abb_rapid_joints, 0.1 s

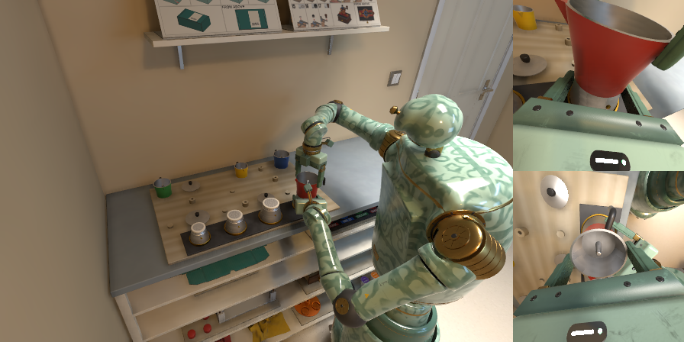R joints 109 57 -87 130 -118 117 -15, 382 -224 1014, 0 0 -100, -75 67 0, 92. L joints 50 7 -70 102 -140 42 -20, 383 -219 925, 9 -94 -32, -100 -9 0, 84. Torso joints 280. Base. Camera 500 725 1637, 7 -84 -53, -100 -9 0
T_ROB_R: MoveAbsJ [108.8,57.4,-86.6,129.7,-118.5,117.2,-14.6], vmax, fine, tool0;
T_ROB_R: g_MoveTo 92.0;
T_ROB_L: MoveAbsJ [50.1,6.6,-70.0,102.4,-139.6,42.1,-20.1], vmax, fine, tool0;
T_ROB_L: g_MoveTo 84.1;
Set_torso [280.0];
Set_base [0.0,0.0,0.0];

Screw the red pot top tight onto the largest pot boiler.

T_ROB_R: MoveAbsJ [105.8,57.1,-83.2,129.8,-120.5,119.6,10.9], vmax, fine, tool0;
T_ROB_R: g_MoveTo 83.4;
T_ROB_L: MoveAbsJ [50.1,6.6,-70.0,102.3,-139.6,42.2,-20.1], vmax, fine, tool0;
T_ROB_L: g_MoveTo 70.0;
